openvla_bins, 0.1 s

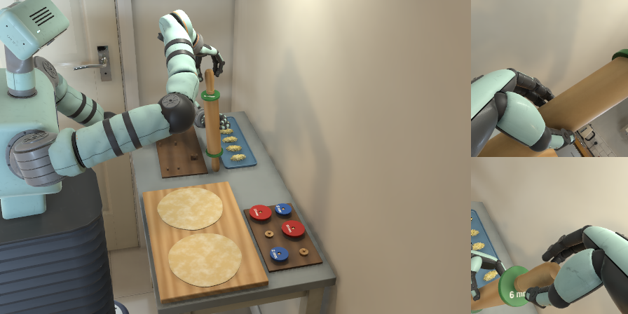R -78 -236 1468, 4 80 60, 78 -40 48, 39, tips 13 14 105, 18 65 106, 4 65 105. L -69 -101 1577, -10 32 -94, -99 -2 10, 39, tips 14 -13 105, 18 -64 105, 3 -64 106. Base. Camera 979, 3 -83 -56

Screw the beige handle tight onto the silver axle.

128 128 128 126 97 105 122 128 128 128 128 128 128 128 128 128 128 128 128 128 128 128 75 128 128 128 128 128 128 128 128 128 128 128 128
